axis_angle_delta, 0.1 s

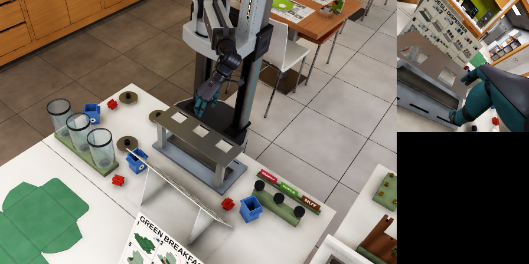R 528 365 1015, 4 -7 -100, 99 -10 5, 72, tips 15 4 122, 23 91 123, 6 91 123, -9 31 78, -18 32 70. Base. Camera 1446 1004 2067, -55 -40 -73, -63 77 6

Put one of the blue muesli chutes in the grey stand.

position: 5.1 -2.2 1.4; rotation: 0.88 0.47 0.00 0.4; gripper: 7.2; thumb: 0.0 0.0 0.0; index: 0.0 0.0 0.1; middle: 0.0 0.0 0.0; ring: 0.0 0.0 -0.1; little: 0.1 0.0 0.0
base: 0.0 0.0 0.0
